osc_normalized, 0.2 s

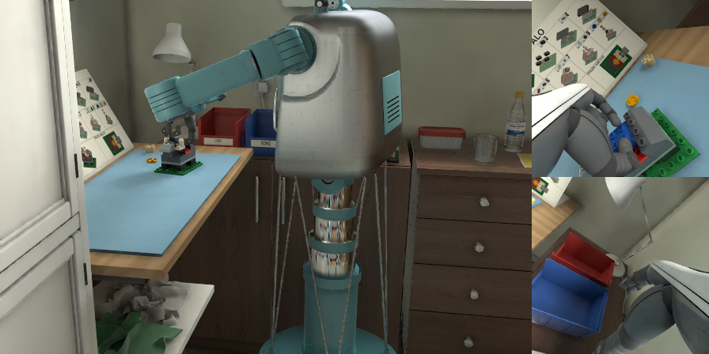R 299 -468 284, 0 0 -100, 100 0 0, 96, tips 15 -12 123, 21 106 124, 4 106 125. L 451 119 80, 3 0 -100, -100 -7 -3, 11, tips 17 -29 106, 18 -65 107, 6 -45 63. Base. Camera -590 1696 557, 41 -86 -29, -90 -43 0

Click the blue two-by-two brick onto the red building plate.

[0.000, 0.000, 0.000, 0.000, 0.000, 0.000, -1.00, 0.000, 0.000, 0.000, 0.000, 0.000, 0.000, 0.000, 0.000, 0.000, 0.005, -0.001, 0.042, 0.000, 0.000, 0.000, 0.75, 0.000, 0.019, 0.002, 0.000, -0.021, 0.001, 0.000, 0.000, 0.000, 0.000, 0.000, 0.000]
